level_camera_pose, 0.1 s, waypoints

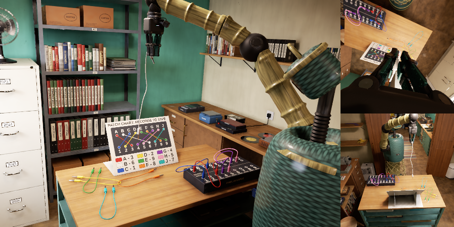R -75 71 1327, 1 100 0, -82 0 -57, 12. Camera 1575, 1 26 97, 100 -5 0
R481518582501600500418500443012

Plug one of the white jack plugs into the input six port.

R481518582501600499418500443000
